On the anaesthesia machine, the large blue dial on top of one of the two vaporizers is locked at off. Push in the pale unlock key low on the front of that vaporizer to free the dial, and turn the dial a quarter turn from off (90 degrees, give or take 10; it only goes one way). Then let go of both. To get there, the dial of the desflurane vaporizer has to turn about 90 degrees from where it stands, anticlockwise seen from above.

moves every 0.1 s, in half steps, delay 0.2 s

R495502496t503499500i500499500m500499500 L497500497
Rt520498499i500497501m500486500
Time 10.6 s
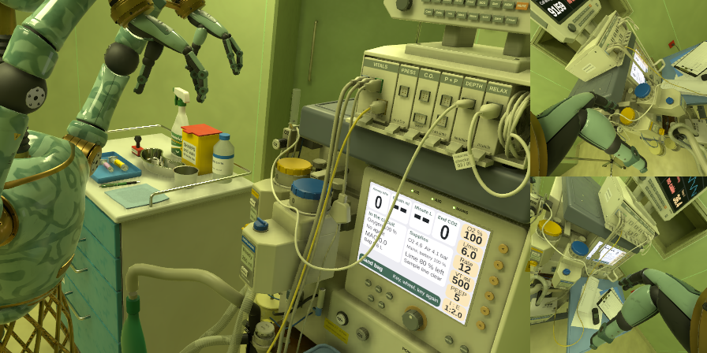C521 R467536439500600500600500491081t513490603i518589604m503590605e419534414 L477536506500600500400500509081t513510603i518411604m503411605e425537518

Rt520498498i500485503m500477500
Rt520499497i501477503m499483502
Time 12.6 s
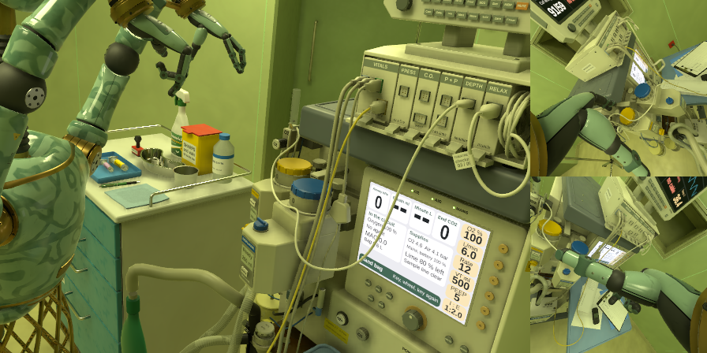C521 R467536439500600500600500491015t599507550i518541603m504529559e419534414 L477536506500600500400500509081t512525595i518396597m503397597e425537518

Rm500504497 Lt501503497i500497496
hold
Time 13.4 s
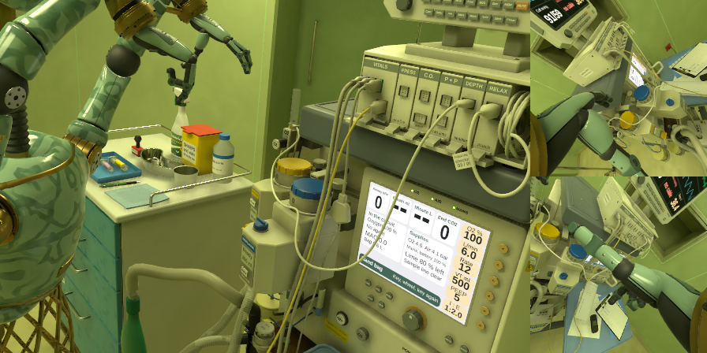C521 R474544438512599505599488495010t604515535i518541603m504534554e417532400 L481540503506600503403506522081t513526594i518397596m503397597e426540522

R538572498513488468500e523528423 L534536479509532484500t500497502i500502501
R534574501511486468500e517528438 L533536481509534484500m500501500
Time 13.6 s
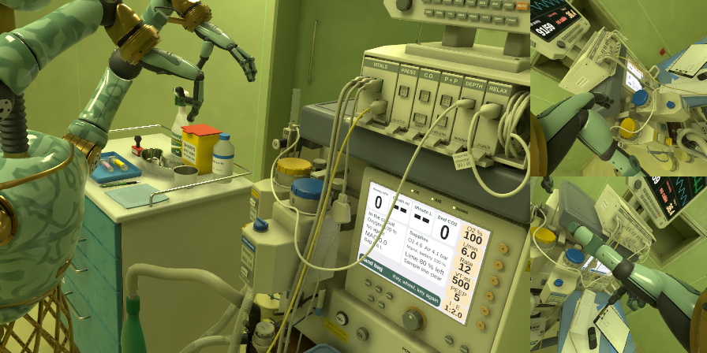C521 R479551438524597511597476499010t604515535i518541603m504534554e419535390 L486544501513599505407510534081t513525595i518399597m503399598e427542526

R529574503511486468500 L532536480507534483500t500496502i500505502m500503501
R524574503512488470500 L532536480507534483500t500499501i501500500m500501500
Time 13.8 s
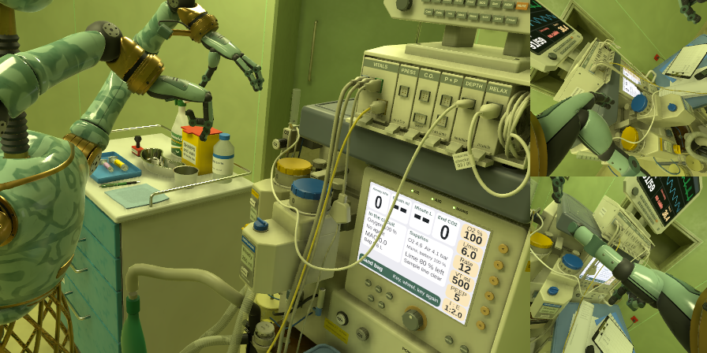C521 R483558438532594515595467501010t604515535i518541603m504534554e421538382 L489547499518598506411513544081t513523596i518400598m503399599e428545529

R522576505512488470500 L532536479509534482500i500499499m500499500
R521580506511488468500 L535536477509534482500
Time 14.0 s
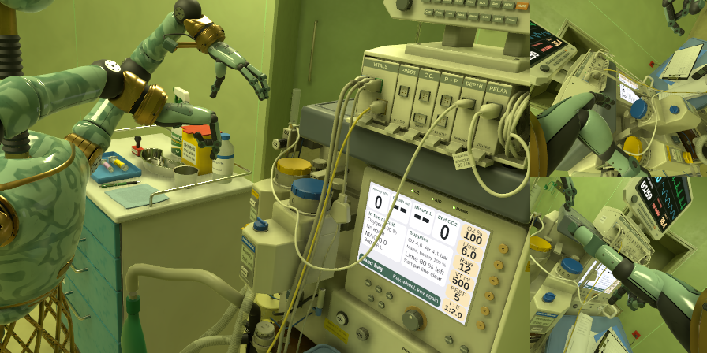C521 R486565439542588521590457504010t604515535i518541603m504534554e422540378 L493551498525597506418517555081t513522597i518402598m503401599e430548531

R519582508511486468500e557546482 L535536477509532484500
R517580511513486468500e571564485 L537538478509532484500
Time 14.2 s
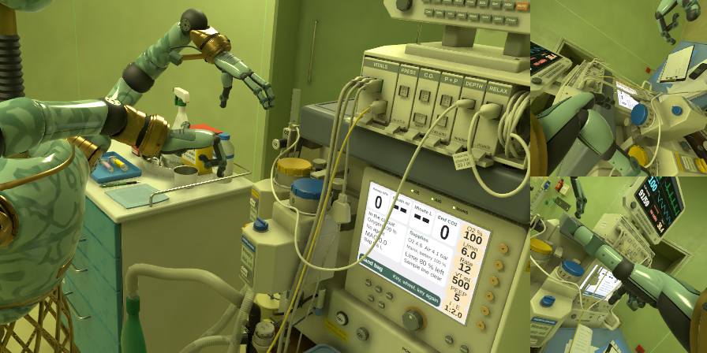C521 R489574440551582526584446506010t604515535i518541603m504534554e425543376 L498555495532594506428520566081t513522597i518400597m503399599e432551533

R514578514513488468500e576576494 L536538480507534483500
R508578518513488468500 L534538479507534483500
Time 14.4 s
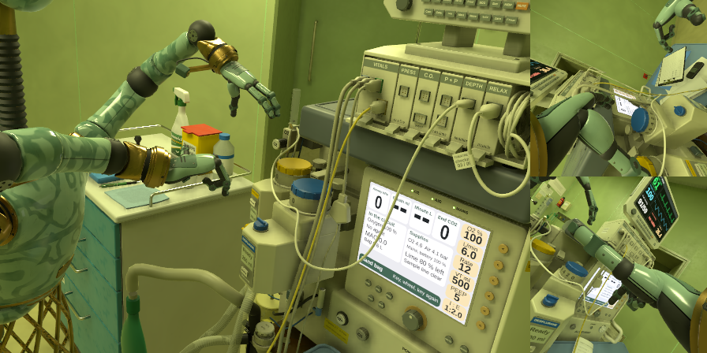C521 R491583442558574533577436507010t604515535i518541603m504534554e432550374 L502559493538592505438522575081t513522597i518400597m503399599e434554533

R504578521514486467500 L533536481509534484500
R500580522514486467500 L533536481509534482500
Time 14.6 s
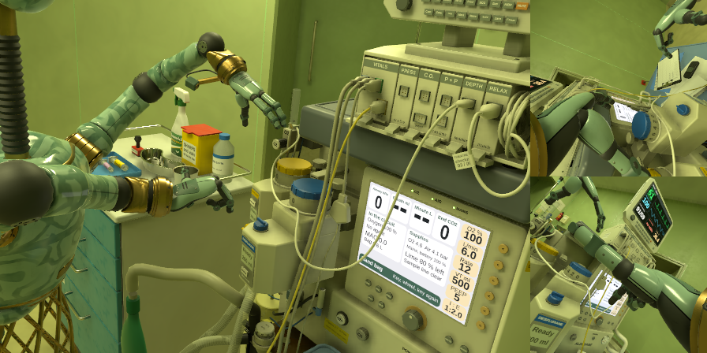C521 R494594444566563541566425507010t604515535i518541603m504534554e440559374 L508565491546589501453523585081t513522597i518400597m503399599e437557534

R497584523513486468500 L533538481509534482500
R494586526511486468500 L534538479509534482500
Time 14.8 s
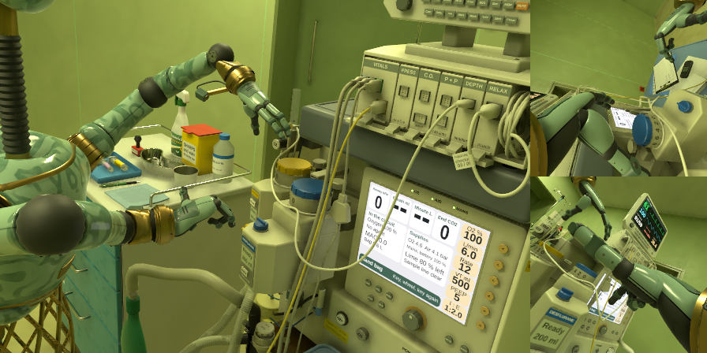C521 R494601447570555546559419506010t604515535i518541603m504534554e447570376 L512568489550586499463523590081t513522597i518400597m503399599e440559534

R491586527512488466500 L536538480509532484500
R489580528512488470500 L533536481509530484500
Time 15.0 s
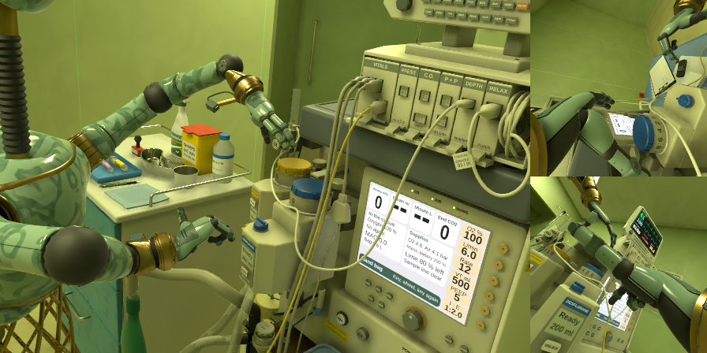C521 R494612450575541553545411505010t604515535i518541603m504534554e452581380 L517573487556582494479521596081t513522597i518400597m503399599e443562532

R487572527511488474500 L528532483506528485500
R487556521508490480500 L520526487505522489500
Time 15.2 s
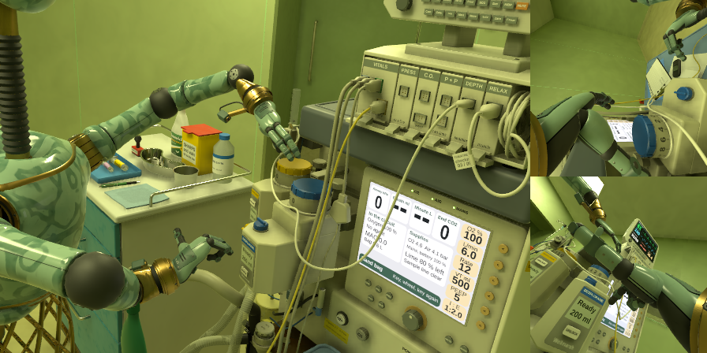C521 R493621454576530557535406502010t604515535i518541603m504534554e454592385 L522577485560579489491519598081t513522597i518400597m503399599e447564530

R488542514504494484500 L515518491506516491500
R491524507502496490500 L505510493505510493500
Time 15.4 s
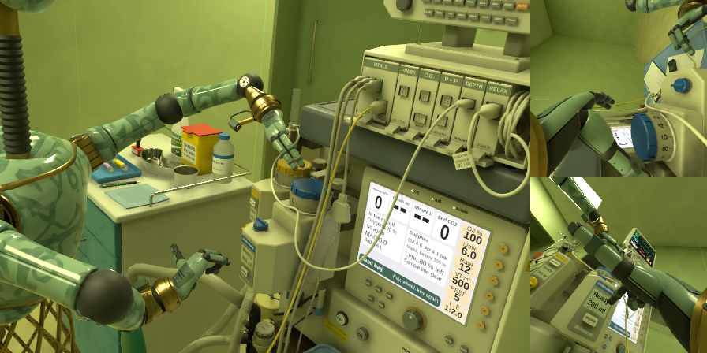C521 R492625456576524560530404501010t604515535i518541603m504534554e454600390 L524579484561578486498519598081t513522597i518400597m503399599e450567528

R495508502 L498504495
hold
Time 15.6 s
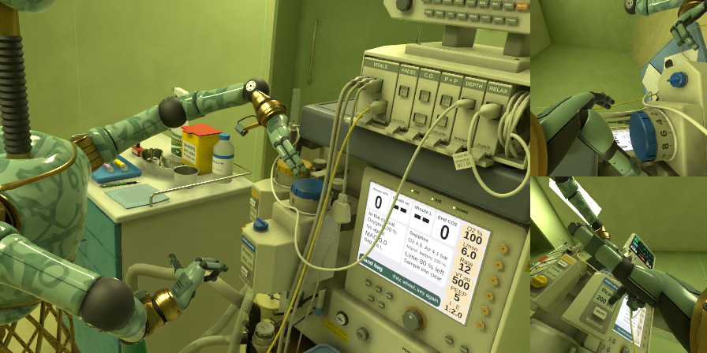C521 R491628457576520562525403500010t604515535i518541603m504534554e453603392 L525580484563576485503517599081t513522597i518400597m503399599e451567527

hold
hold
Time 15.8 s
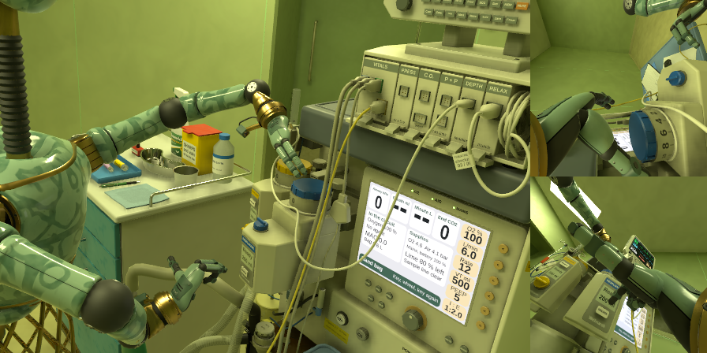C521 R491628457576520562525403500010t604515535i518541603m504534554e453603392 L525580483563576485503517599081t513522597i518400597m503399599e451567527

hold
R497500497
R495498496 L491500494
hold
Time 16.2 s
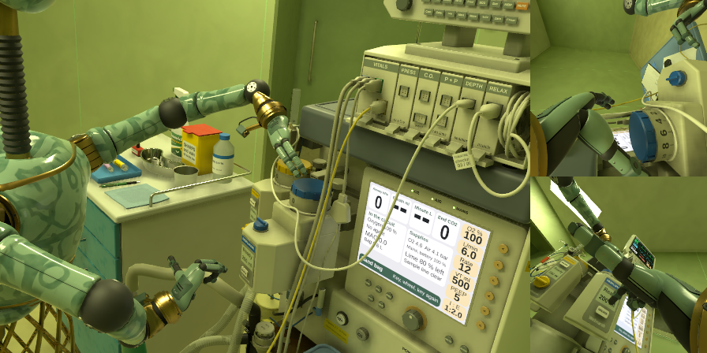C521 R491628457576520562525403500010t604515535i518541603m504534554e453603392 L525580483563576485503517599081t513522597i518400597m503399599e451567527

hold
hold
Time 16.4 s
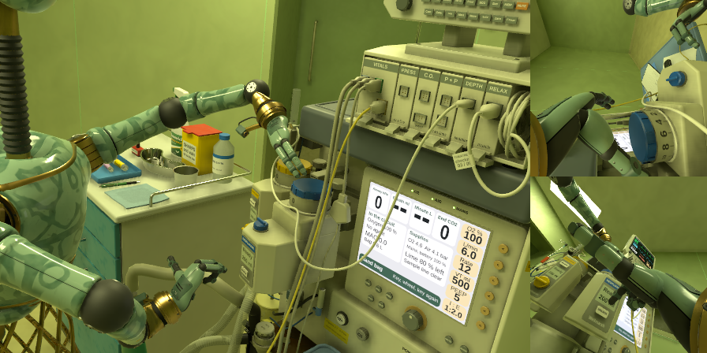C521 R491628457576520562526403500010t604515535i518541603m504534554e453603392 L525580483563576485503517599081t513522597i518400597m503399599e451567527

R514504503 L494500498
R528508511
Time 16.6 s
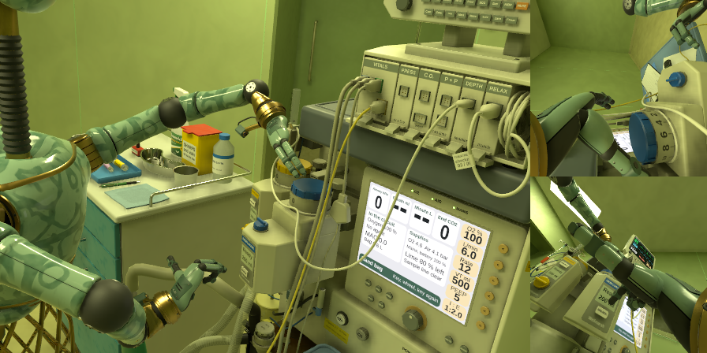C521 R491628457576520562525403500010t604515535i518541603m504534554e453603392 L525580483563576485503517599081t513522597i518400597m503399599e451567527

R531508515
R529506514
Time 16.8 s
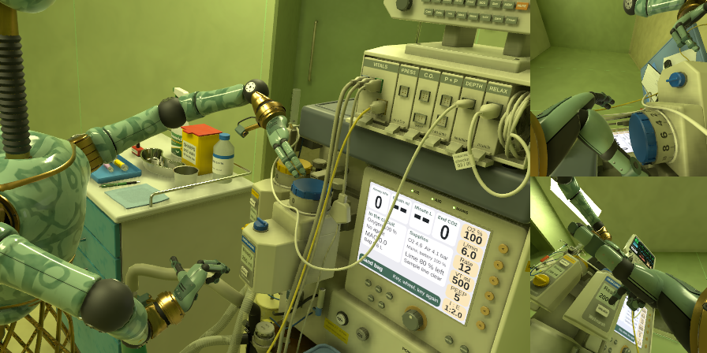C521 R495629458576520562525403501010t604515535i518541603m504534554e453604394 L525580483563576485503517599081t513522597i518400597m503399599e451567527

R523504512
R519502508
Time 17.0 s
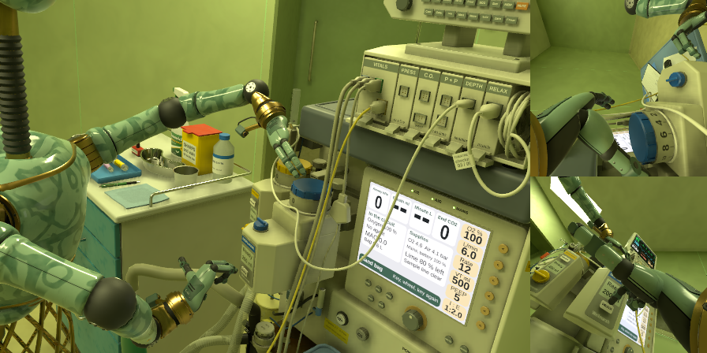C521 R498630460576520562525403500010t604515535i518541603m504534554e454605396 L525580483563576485503517599081t513522597i518400597m503399599e451567527

R517500507i500501500
R520502510i499505502
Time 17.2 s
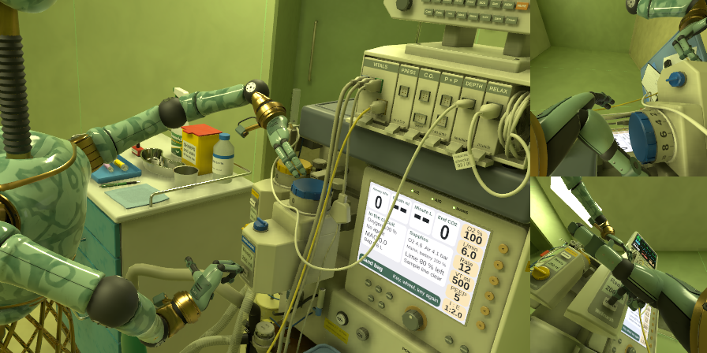C521 R500630461576520562525403500008t604515535i517538602m504534554e454605397 L524580483563576485503516599081t513522597i518400597m503399599e451567527

R519504508i499509503
Ri499514505
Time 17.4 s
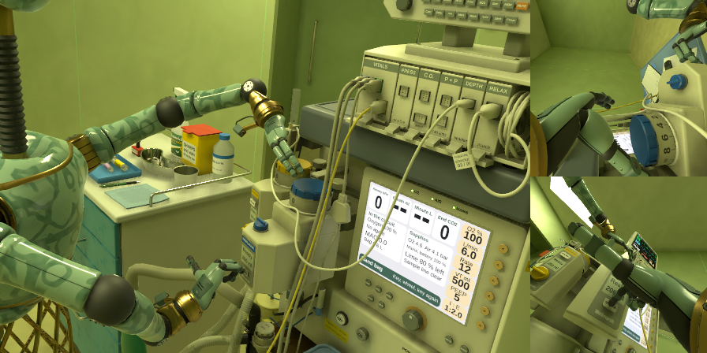C521 R501630462576519562525403500008t604515535i517537601m504534554e454605398 L523580482563576485503516599081t513522597i518400597m503399599e451568527

Ri500519507
R515504506i502520507
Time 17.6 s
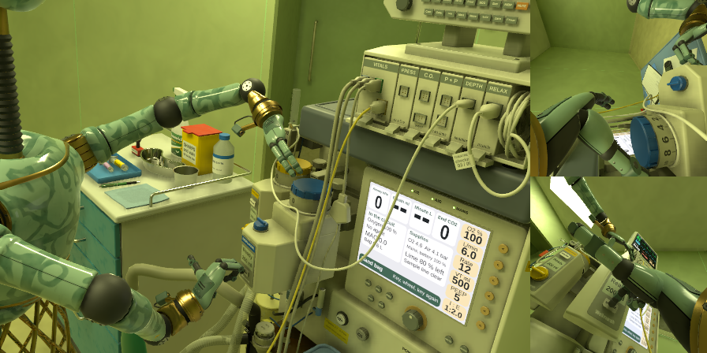C521 R501630462576520562525403500008t604515535i517537600m504534554e453606399 L523580482563576485503516599081t513522597i518400597m503399599e452568526

Ri504521507 L509508504t500498501i500502502m500505503
Ri506521507 L520524504t500488506i500510507m500513507
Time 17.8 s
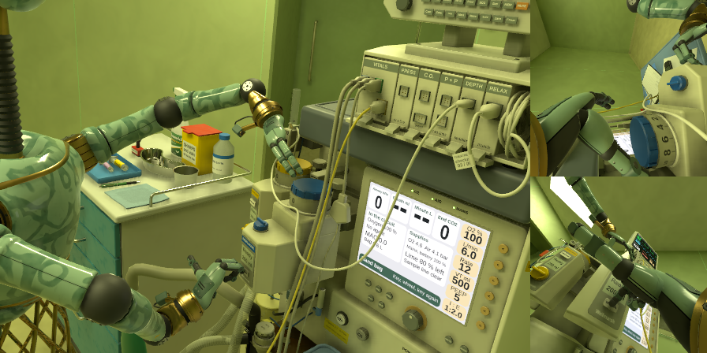C521 R501630462576520562525403500008t604515535i517538601m504534554e453606399 L523580482563576485503516599081t513522597i518400597m503399599e452568526

Ri507520507 L533540505t500488506i500511507
Ri506521507 L539546505i500514506m500512504
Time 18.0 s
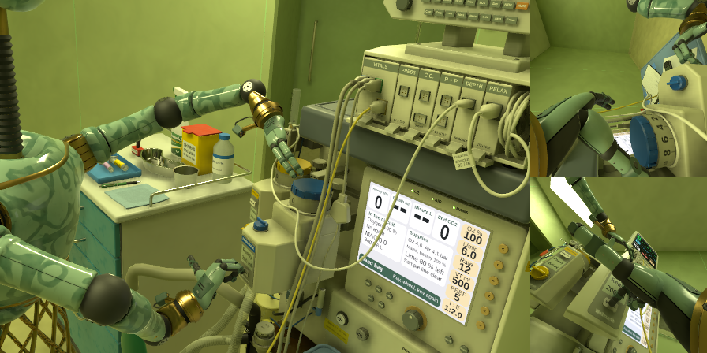C521 R501630461576520562525403500008t604515535i517538601m504534554e454606399 L524582482563576485503516599081t513519599i518402600m503404602e452569525

Ri503521507 L537546504t500494503i500508503m500505501
Ri500522507 L530538506m500504499
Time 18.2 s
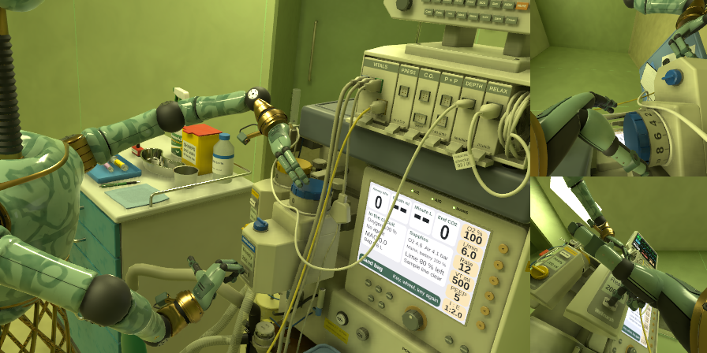C521 R501630461576520562526403500008t604515535i518538601m504534554e454606399 L529588482563576485503516599081t513511603i518413605m503414606e455571523

Ri498522507 L522526505t500497501i500504500m500504499
Ri497522506 L516516504t500496501i500505501m500501500
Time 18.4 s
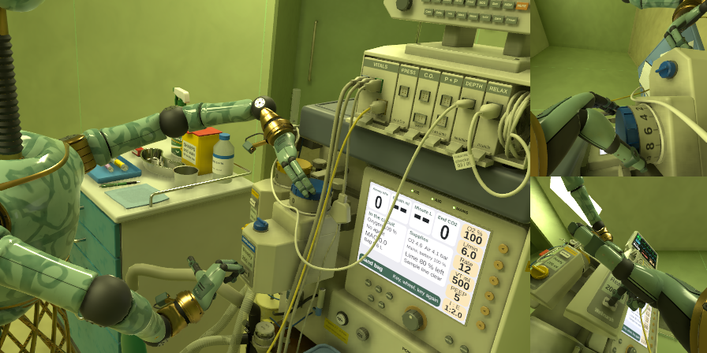C521 R501630461576520562525403500008t604515535i518538601m504534554e454606399 L531590482563576485503516599081t512510604i518414605m503415605e456573522

Ri496521506 Lt501484503i500511502m500504501
Ri498522506 Lt501473503i499517503m500508501
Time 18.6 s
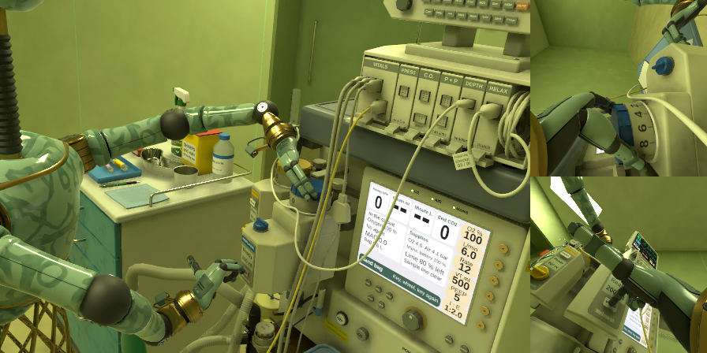C521 R501630462576520562525403501009t604515535i516538601m504534554e454606399 L531591482563576485503517599081t512510603i518415605m503415605e457573521

Ri502520506 L511508505499498502500t501473503i499520503m500510501
Ri505520507 L510506502499490502500t501471502i499524501m500514500
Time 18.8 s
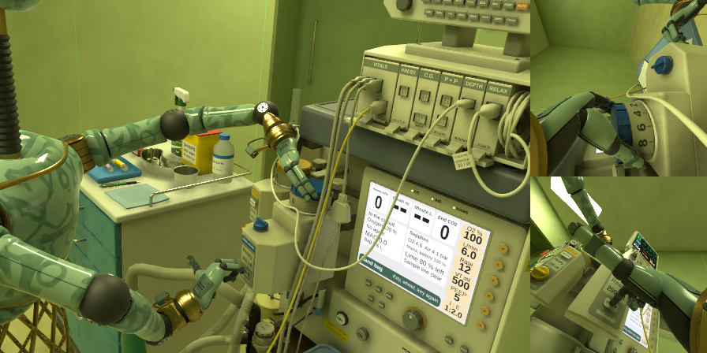C521 R501630462576520562525403501009t604515535i516539601m504534554e454606399 L531591482563576485503517599079t512506604i518415605m503415605e457573520

Ri505518506 L513506501500482504500
Ri507517506 L513508501500472504500
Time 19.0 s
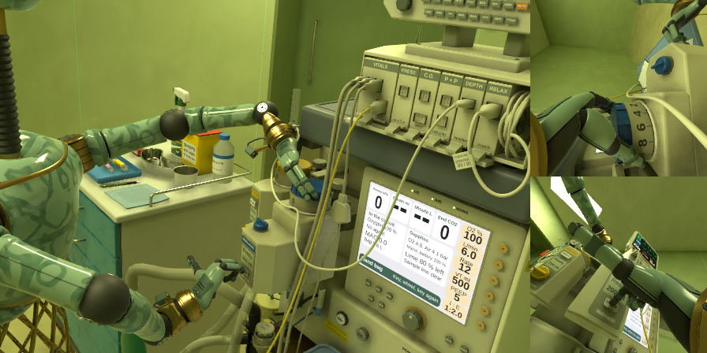C521 R501630462576520562525403500009t604515535i517539600m504534554e454606399 L531591482563576488498517599078t512507604i517417605m503416605e456573521

Ri507515506 L511508500500466504500i500521501m500512500e483486521
Ri505515506 L513508501498464506500e487480512
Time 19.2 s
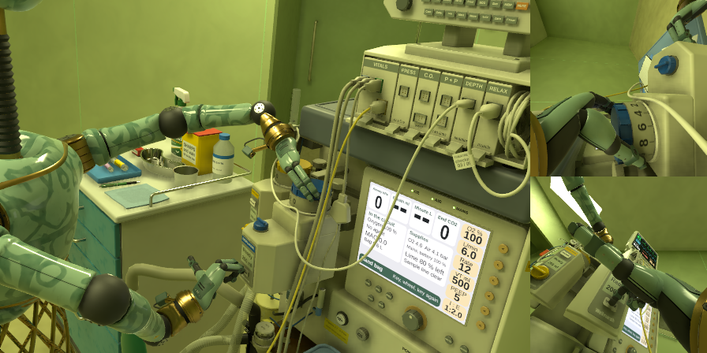C521 R501630461576520562525403500008t604515535i518538600m504534554e454606399 L531591482563577496487516598078t513507604i517417605m503416605e455571523

Ri501514506 L513508501498464506500t500471503i500519501m500511500e486470503
Ri499514506 L511508500498464506500e487464495
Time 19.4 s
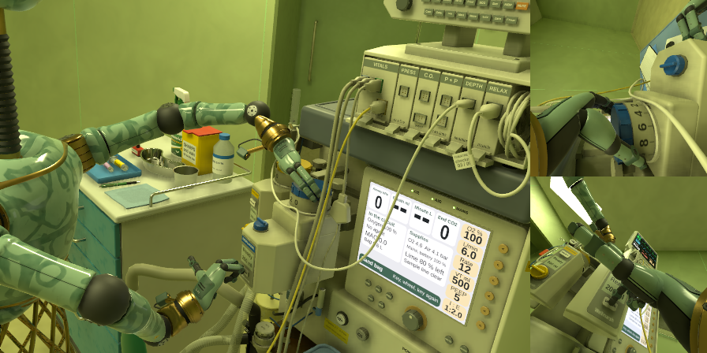C521 R501630461576520562525403500008t604515535i519538600m504534554e453606399 L531591481562578502477517596078t513508604i517417605m503417605e454570524

Ri498513506 L512508503498464506500t500472503i500518501m500510500e490462487
Ri497512505 L513508501498462506500t500473503e492462482
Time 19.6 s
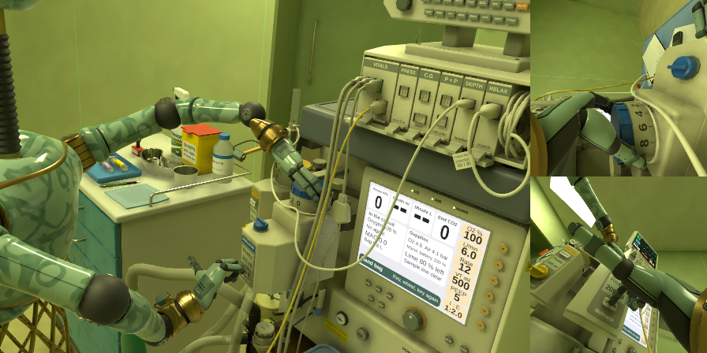C521 R501630462576520562525403500008t604515535i518538600m504534554e454606399 L531591481560579510463517592078t513508604i517418605m503417605e452566524

Ri497512505 L513508501498462506500e493460475
Ri498513506 L512508503498464506500t499474503
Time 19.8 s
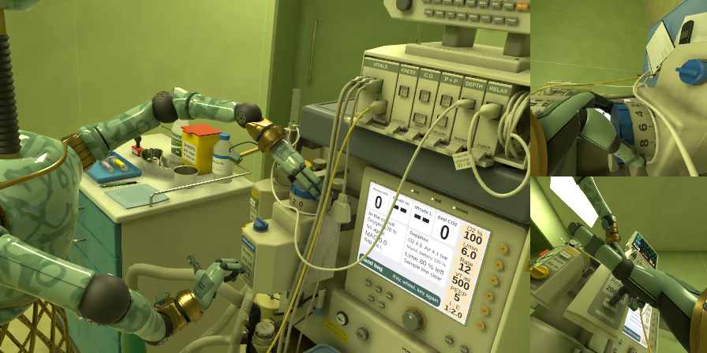C521 R501630462576520562525403500008t604515535i516538600m504534554e454606399 L531591481556580519448517584078t513507604i518417605m503416605e452562522

Ri501513506 L512508503496464505500
Ri503513506 L512508503496462505500
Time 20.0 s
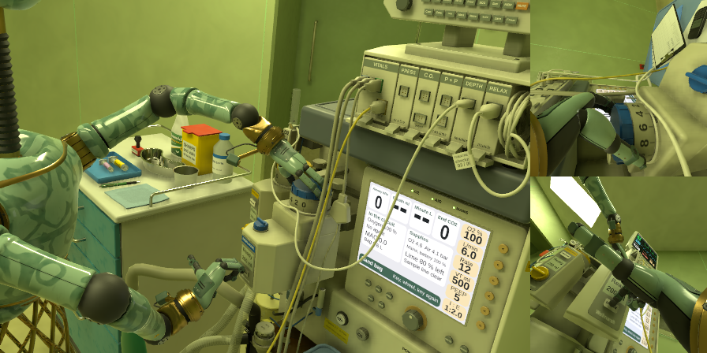C521 R501630462576520562525403500008t604515535i516538600m504534554e453606399 L531591481553581524439517578078t513508604i518417605m503416605e451558519

Ri504515506 L512508503496462505500
Ri506516506 L514506503496464505500
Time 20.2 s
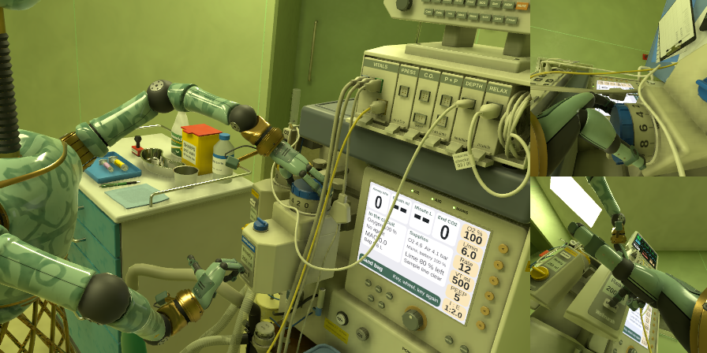C521 R501630462576520562525403500008t604515535i517537600m504534554e453606399 L532591481547582531427517566078t512508604i517418605m503416605e451555515

Ri507517506 L513506505496464505500t500472503m501511500
Ri506519507 L511506505496462505500t500470503i500519501
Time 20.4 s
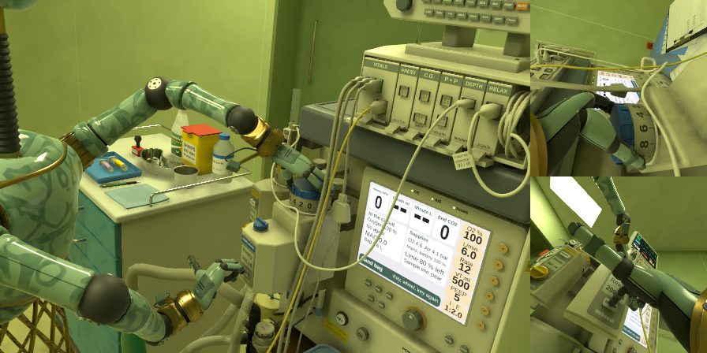C521 R501630461576520562525403500008t604515535i518537600m504534554e453606399 L532591480543583535420517558078t512508604i517418605m503417605e452553510

R513502510500500500500i503519507 L511506505497462503500
Ri499520507 L511508505495464502500
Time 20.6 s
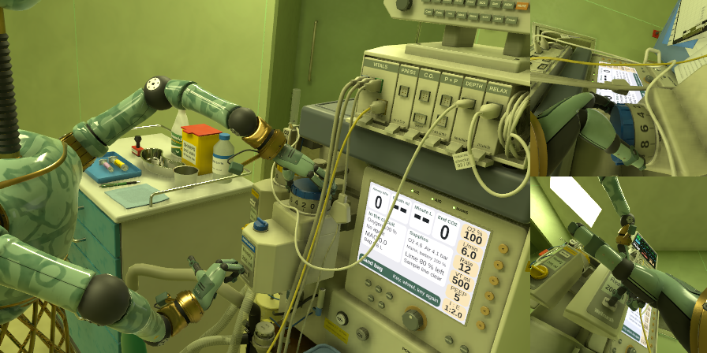C521 R501630461576520562525403500008t604515534i518538600m504534554e453606399 L532591480537584539413517546078t512508604i517418605m503417605e452552506

Ri499521507 L511508505494464504500t501473503i500517501
Ri497521506 L512508507494462504500t502475503m500510500
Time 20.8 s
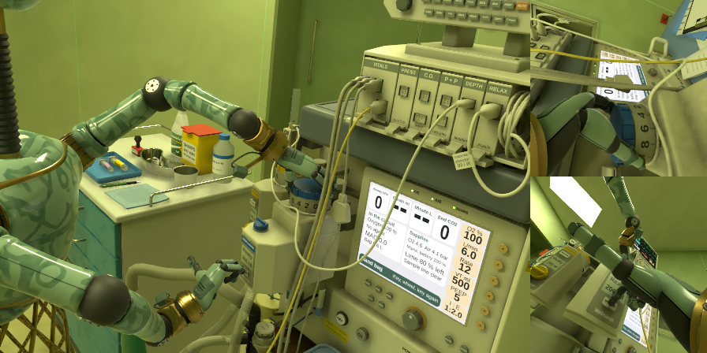C521 R501630461576520562526403500008t604515534i518538601m504534554e453606399 L532591480531585543407518533077t511507604i518418605m504417605e453552501

Ri496521506 L510508506495464502500t502476503i499516501
Ri497521506 L509508506495470502500t501477503i499515501m500509500
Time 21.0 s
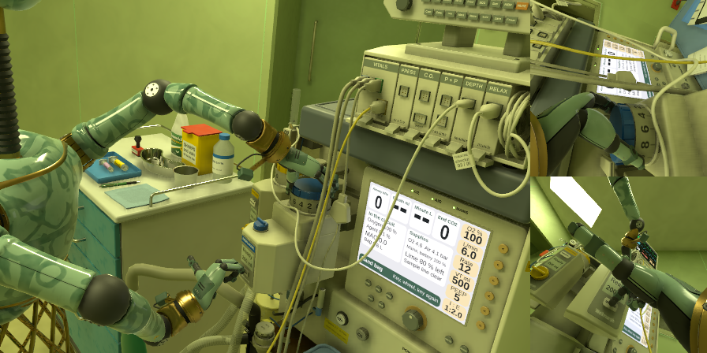C521 R501630462575520562526403500009t604515534i516539601m504534554e453606399 L532591480523586545403517516077t512507604i518418605m504417605e454554496

Ri501519506 L509508506497476503500t501478503
Ri504517506 L509508506497486501500t502479503
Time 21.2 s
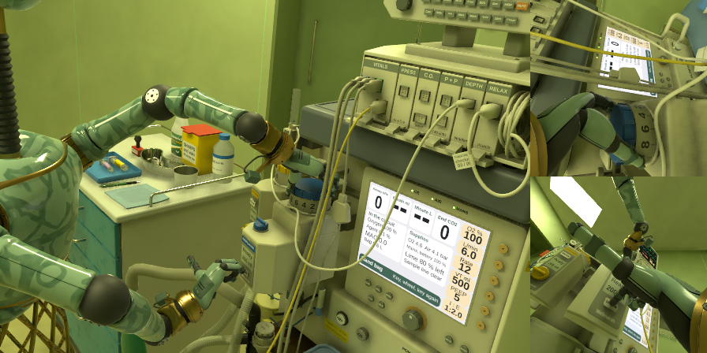C521 R501630462575520563526403500009t604515534i516539600m504534554e453606400 L533591480519587546402517508077t512507604i517418605m503417605e455555492

Ri504515506 Li500514502
Ri505512506 Lt501480503m500508501
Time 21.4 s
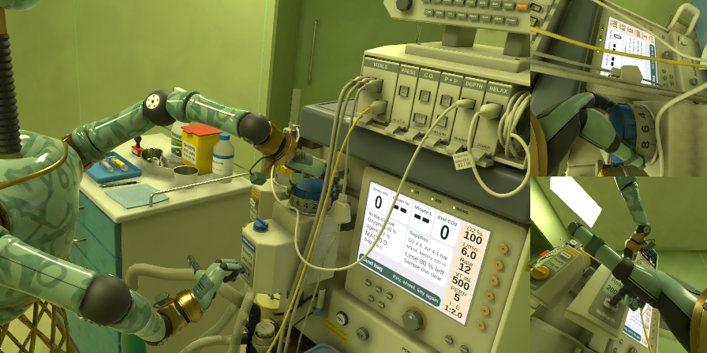C521 R501630462576520562526403500009t604515534i517539600m504534554e453606399 L533591480516587546402517503077t512507604i517418605m503417605e456557490

Ri505510505
Ri504509505 L506508507t501485503i500511501m500506500
